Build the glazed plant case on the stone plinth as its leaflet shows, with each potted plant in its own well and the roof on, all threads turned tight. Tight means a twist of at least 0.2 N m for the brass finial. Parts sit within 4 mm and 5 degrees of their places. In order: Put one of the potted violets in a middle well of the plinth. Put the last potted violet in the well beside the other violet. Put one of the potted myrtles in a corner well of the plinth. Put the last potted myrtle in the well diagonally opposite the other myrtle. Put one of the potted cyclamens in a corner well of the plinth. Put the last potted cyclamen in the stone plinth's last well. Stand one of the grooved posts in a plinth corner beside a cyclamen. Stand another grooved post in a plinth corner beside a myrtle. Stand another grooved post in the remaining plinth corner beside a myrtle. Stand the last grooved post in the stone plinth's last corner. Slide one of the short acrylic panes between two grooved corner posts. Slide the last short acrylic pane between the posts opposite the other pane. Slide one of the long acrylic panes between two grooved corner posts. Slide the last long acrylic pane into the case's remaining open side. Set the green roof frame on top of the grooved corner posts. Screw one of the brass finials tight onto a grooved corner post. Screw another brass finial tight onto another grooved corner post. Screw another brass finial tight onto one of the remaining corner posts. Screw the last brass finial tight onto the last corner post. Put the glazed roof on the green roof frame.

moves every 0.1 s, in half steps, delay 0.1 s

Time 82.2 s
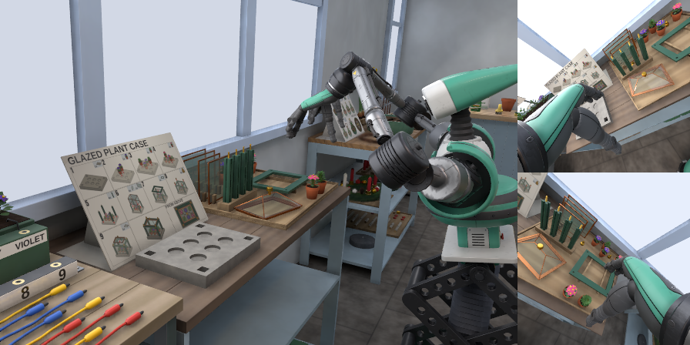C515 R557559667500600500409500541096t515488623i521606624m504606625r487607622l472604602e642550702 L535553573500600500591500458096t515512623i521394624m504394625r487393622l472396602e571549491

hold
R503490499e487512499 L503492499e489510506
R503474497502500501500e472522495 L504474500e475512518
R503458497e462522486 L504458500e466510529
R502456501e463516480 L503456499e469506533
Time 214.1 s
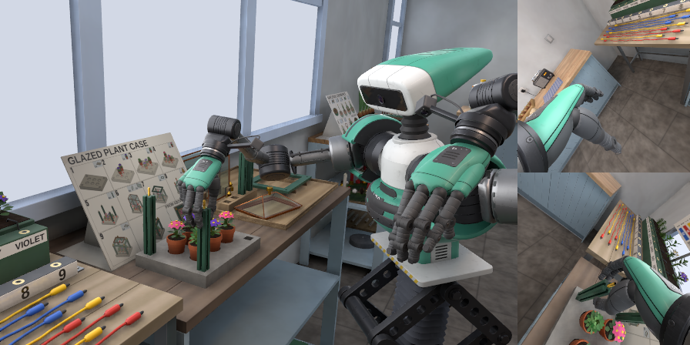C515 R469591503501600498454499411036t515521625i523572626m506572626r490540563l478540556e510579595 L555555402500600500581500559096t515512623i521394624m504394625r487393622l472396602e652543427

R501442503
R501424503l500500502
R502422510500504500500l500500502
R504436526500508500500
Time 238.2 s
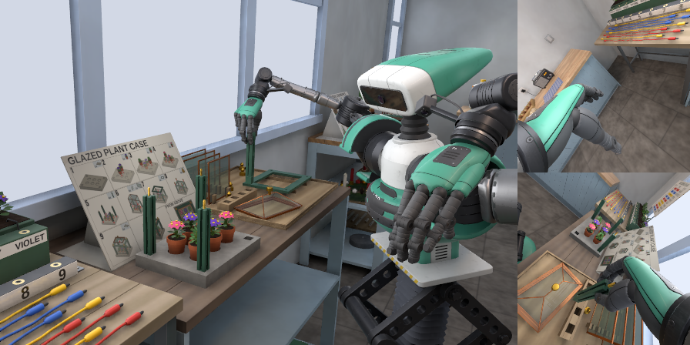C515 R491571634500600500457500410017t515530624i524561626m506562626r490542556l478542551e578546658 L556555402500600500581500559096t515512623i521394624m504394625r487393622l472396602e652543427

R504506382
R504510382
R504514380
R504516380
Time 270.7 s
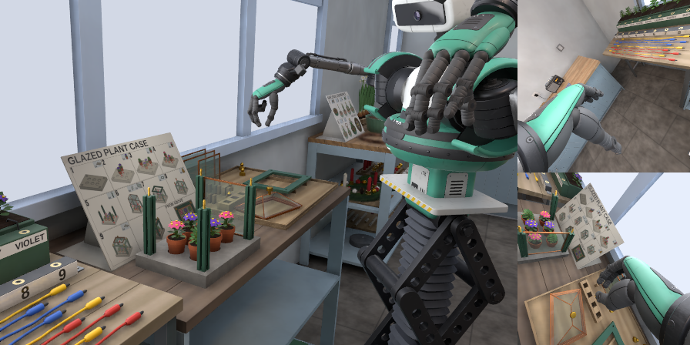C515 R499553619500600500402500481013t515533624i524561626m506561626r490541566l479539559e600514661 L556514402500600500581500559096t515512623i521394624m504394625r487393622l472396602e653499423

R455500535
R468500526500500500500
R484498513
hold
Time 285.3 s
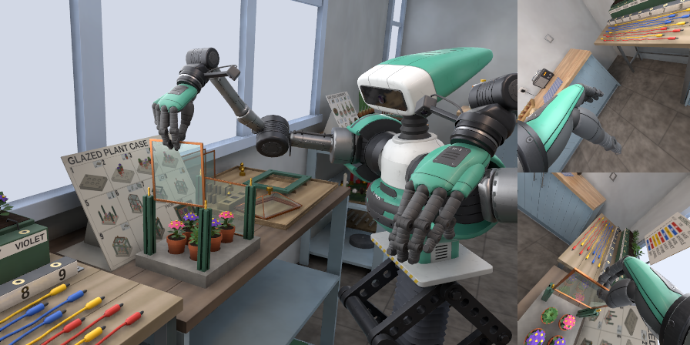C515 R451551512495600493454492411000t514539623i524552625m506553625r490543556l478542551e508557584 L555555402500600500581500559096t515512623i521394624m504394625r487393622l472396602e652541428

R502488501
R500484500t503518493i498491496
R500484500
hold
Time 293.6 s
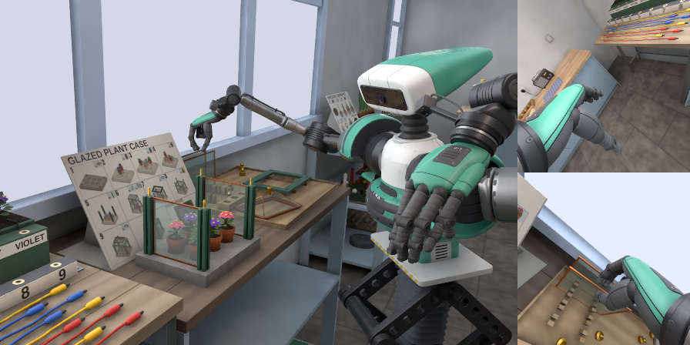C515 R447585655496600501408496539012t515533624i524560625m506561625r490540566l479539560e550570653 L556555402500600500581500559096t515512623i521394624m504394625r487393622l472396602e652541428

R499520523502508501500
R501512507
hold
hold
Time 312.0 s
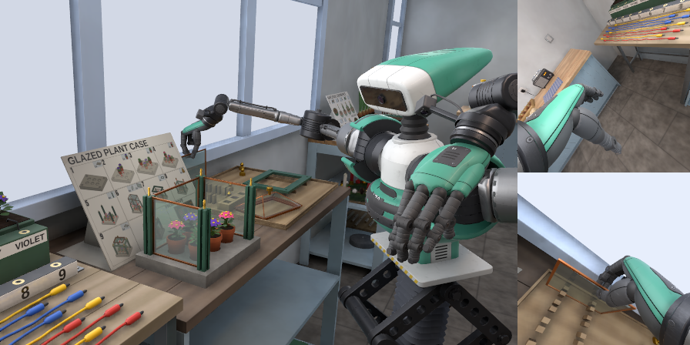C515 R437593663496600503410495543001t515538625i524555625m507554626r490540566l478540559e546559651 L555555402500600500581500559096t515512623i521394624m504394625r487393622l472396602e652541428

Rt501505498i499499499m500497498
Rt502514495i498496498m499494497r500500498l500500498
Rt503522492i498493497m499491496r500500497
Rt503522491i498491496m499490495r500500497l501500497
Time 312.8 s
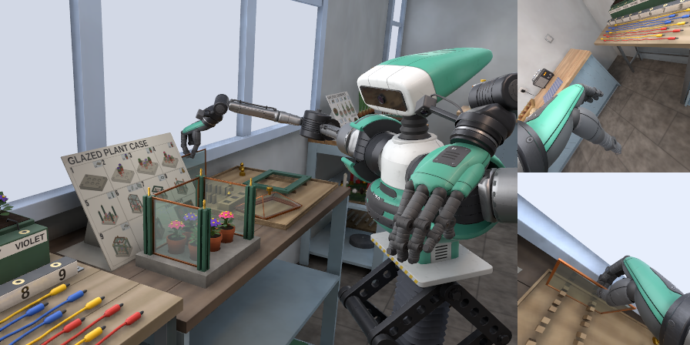C515 R437593663496600503410495542000t515540624i524554625m506553625r490540561l479540555e546559651 L555555402500600500581500559096t515512623i521394624m504394625r487393622l472396602e652541428

Rr500501497l500500498
R500496500
R500480500m499489494r500501498l500501498
R500458500
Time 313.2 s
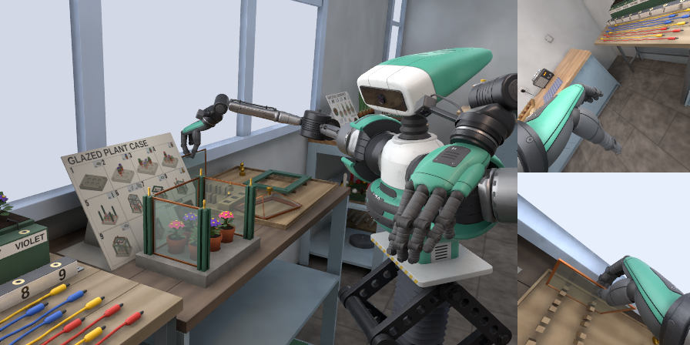C515 R437593663496600503410495542000t515540624i524553625m506553625r490541558l479540553e546559651 L555555402500600500581500559096t515512623i521394624m504394625r487393622l472396602e652541428

R501430498e493480495
R508414492500502500500r499501499l500501499e490474492
R518404477e495476496
R532406464e507482499
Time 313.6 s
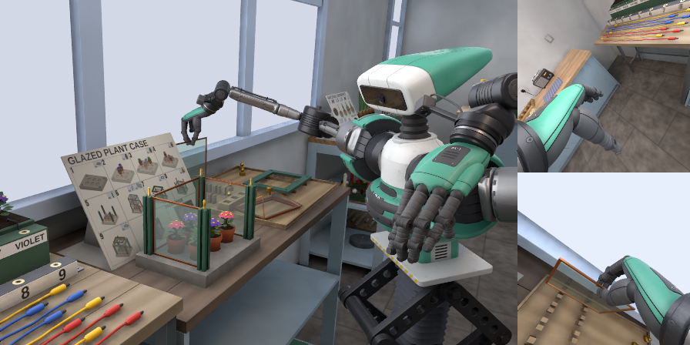C515 R438579663496600503410495543000t515540624i524553625m507553625r490542556l478542551e545555650 L555555402500600500581500559096t515512623i521394624m504394625r487393622l472396602e652541428

R543410453
R550412447
R552414442
R556416439
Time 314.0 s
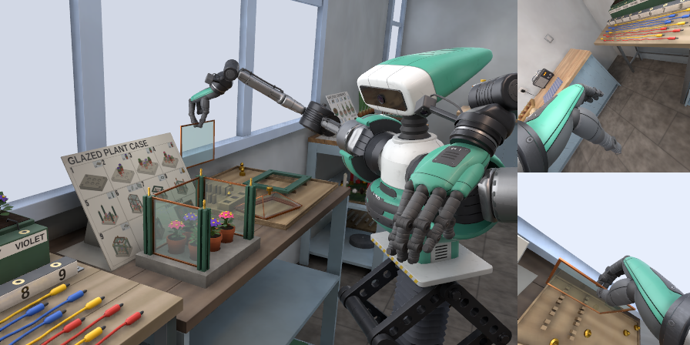C515 R446561653495600503410494543000t515540624i524553625m507553625r490542556l478542551e546552651 L555555402500600500581500559096t515512623i521394624m504394625r487393622l472396602e652541428

R560426434
R565438427
R568456420
R570472414
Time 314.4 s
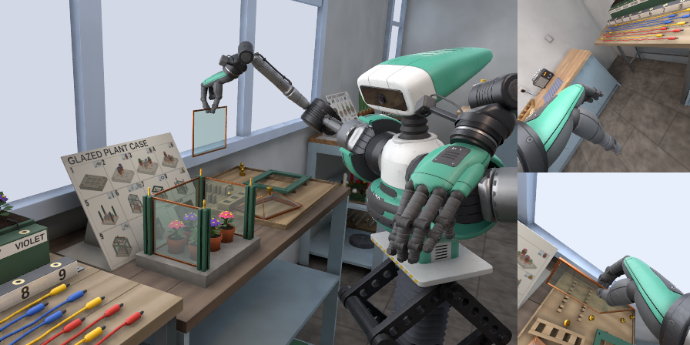C515 R458547640495600503410494544000t515540624i524553625m507553625r490542556l478542551e548550651 L555555402500600500581500559096t515512623i521394624m504394625r487393622l472396602e652541428

R563482407e504490500
R551488398499502497500e492482492
R533488390
R520490385
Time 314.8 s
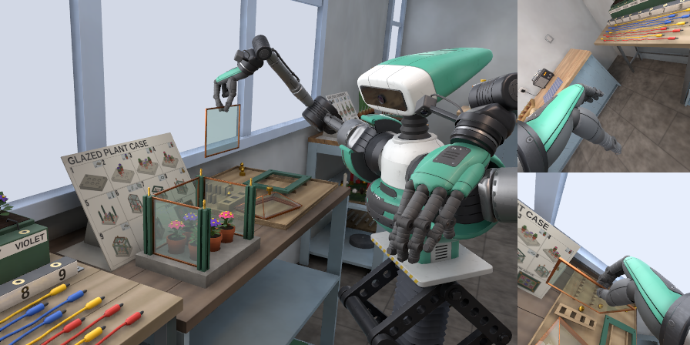C515 R470544621495600503411494544000t515540624i524553625m507553625r490542556l478542551e549549651 L556555402500600500581500559096t515512623i521394624m504394625r487393622l472396602e652541428

R514490382
R514490384
R514488384e456458454
R514490384e466446451
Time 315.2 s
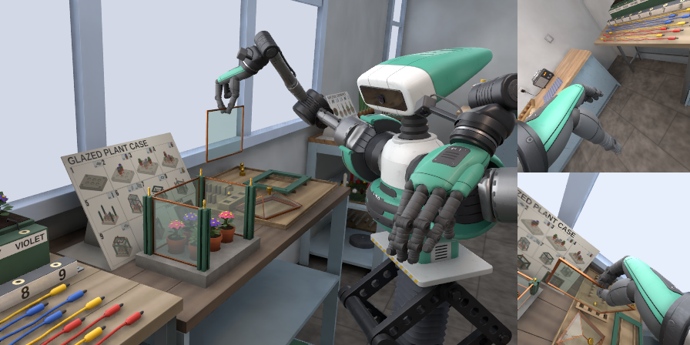C515 R473542598496600503411495544000t515540624i524553625m507553625r490542556l478542551e540543645 L555555402500600500581500559096t515512623i521394624m504394625r487393622l472396602e652541428

R514490384e475434446
R513490386e484428444
R513490386e490424435
R515490387497502501500e495424429
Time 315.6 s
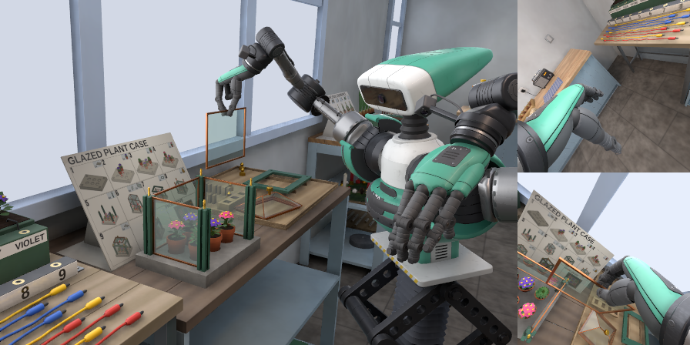C515 R475540575496600504411495544000t515540624i524553625m507553625r490542556l478542551e535531634 L555555402500600500581500559096t515512623i521394624m504394625r487393622l472396602e652541428

R515490387e489436422
R515488387e483448415
R513490386500500500500e490450409
R513492386e494456406
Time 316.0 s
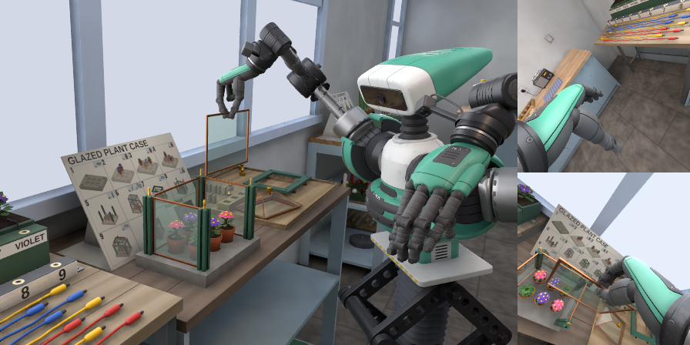C515 R478538552496600503411495545000t515540624i524553625m507553625r490542556l478542551e532517619 L556555402500600500581500559096t515512623i521394624m504394625r487393622l472396602e652541428

R513492395t501520492i498492497m498489494r500501500e495466409
R512494408
R508502434
R505514457
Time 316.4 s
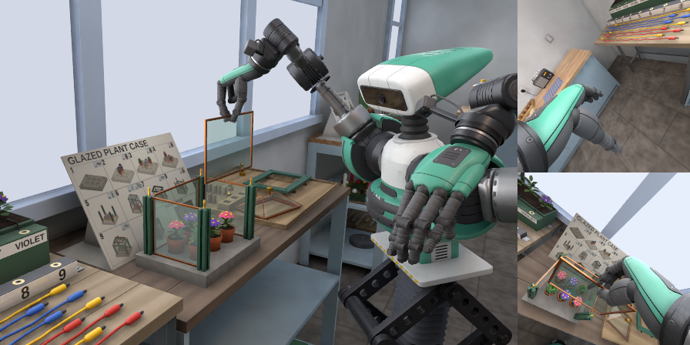C515 R481538531496600504411495546000t514540624i524554625m505553625r490543556l478542551e531510600 L555555402500600500581500559096t515512623i521394624m504394625r487393622l472396602e652541428

R502524479
R500530494
R499520502
R501508503
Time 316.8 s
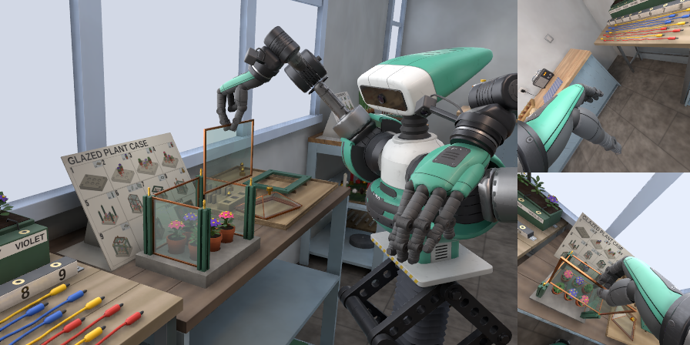C515 R481543527496600503411495545000t514540624i523554625m504553625r490543556l478542551e529511596 L555555402500600500581500559096t515512623i521394624m504394625r487393622l472396602e652541428

hold
hold
hold
hold
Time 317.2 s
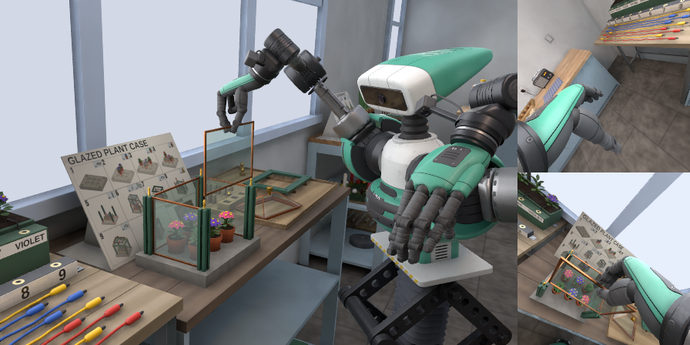C515 R481543528496600503411495545000t514540624i523554625m504553625r490543556l478542551e529511597 L556555402500600500581500559096t515512623i521394624m504394625r487393622l472396602e652541428

R500500500500496500500
R503502499500494500500
R503510499501492503500
R503516499501492503500
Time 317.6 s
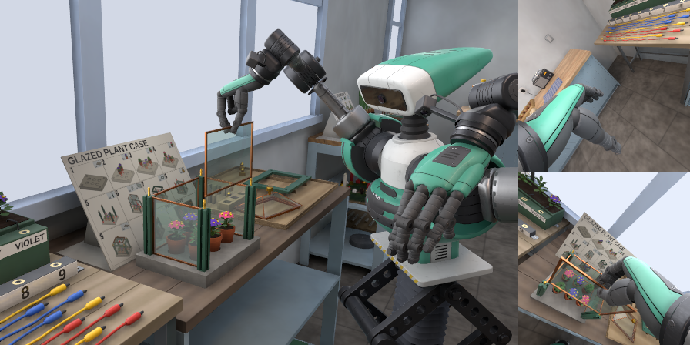C515 R481543527496600503410495543000t514540624i523554625m504553625r490543556l478542551e529512597 L555555402500600500581500559096t515512623i521394624m504394625r487393622l472396602e652541428

R502520501
R502518501t500519492m501489494
R500512500
hold
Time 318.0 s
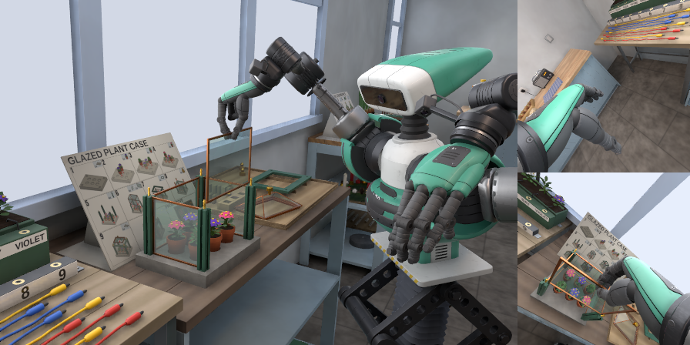C515 R481547527495600503409494540000t514540624i523554625m506553625r490543556l478542551e528513599 L555555402500600500581500559096t515512623i521394624m504394625r487393622l472396602e652541428

hold
hold
hold
R500502500e504496500
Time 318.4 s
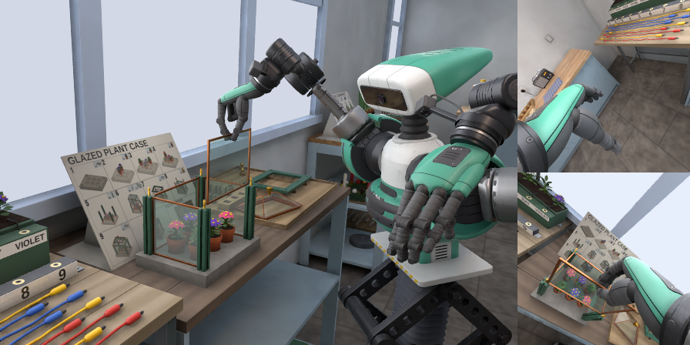C515 R481548527495600503409494540000t514540624i523554625m507553625r490543556l478542551e528513599 L555555402500600500581500559096t515512623i521394624m504394625r487393622l472396602e652541428

R499506502500502500500
R497508503500504500500
R497510503
R499510502
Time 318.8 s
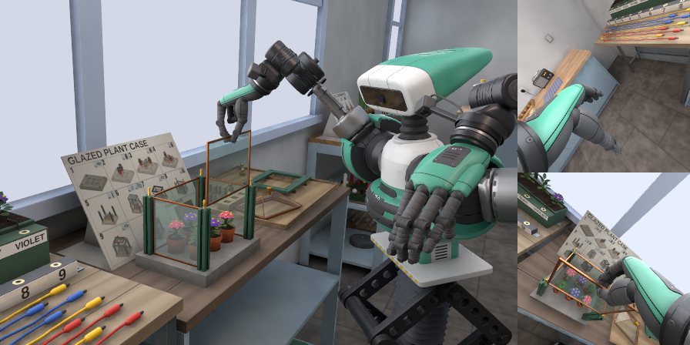C515 R481549528495600503409494542000t514540624i523554625m507553625r490543556l478542551e528513599 L555555402500600500581500559096t515512623i521394624m504394625r487393622l472396602e652541428

R502512501
R502510501
R500508500
R500504500
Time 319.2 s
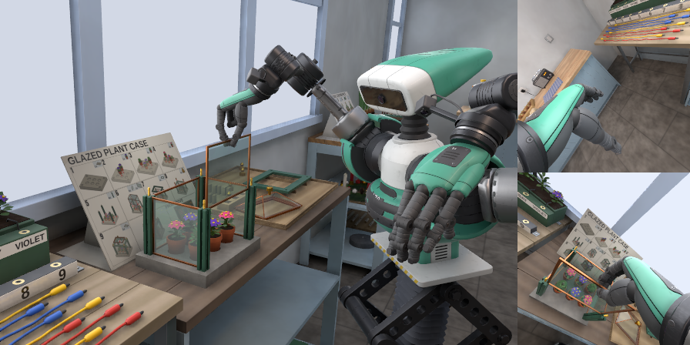C515 R481552528495600503409494542000t514540624i523554625m507553625r490543556l478542551e527514599 L555555402500600500581500559096t515512623i521394624m504394625r487393622l472396602e652541428

hold
hold
hold
R500516500
R500536500
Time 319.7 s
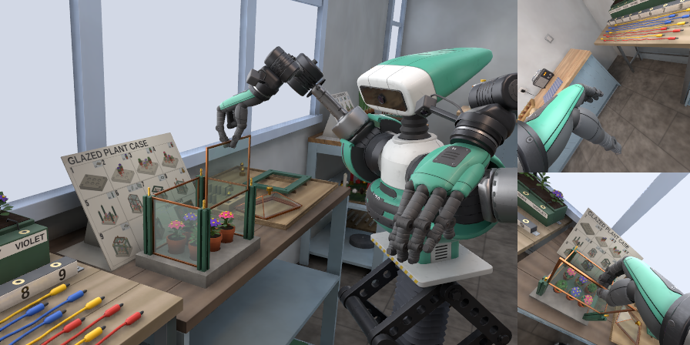C515 R481552528495600503409494542000t514540624i523554625m507553625r490543556l478542551e527514599 L555555402500600500581500559096t515512623i521394624m504394625r487393622l472396602e652541428

R502558501
R502568501e488514504
R502576501e487516501
R503574499e486518498
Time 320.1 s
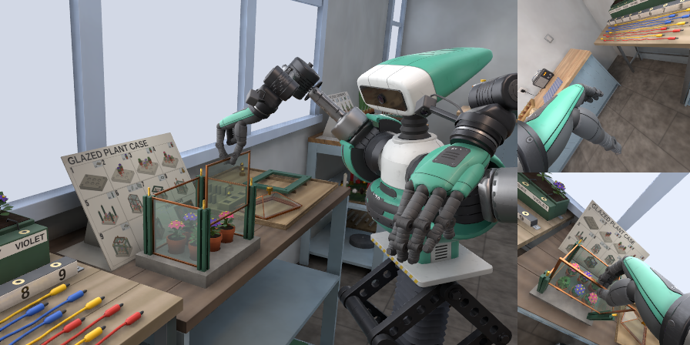C515 R481564528495600503409494542000t514540624i523554625m507553625r490543556l478542551e525517600 L555555402500600500581500559096t515512623i521394624m504394625r487393622l472396602e652541428

R503576499502502501500e482524497
R502572501e484522498
R500566500e486518492
R500554500
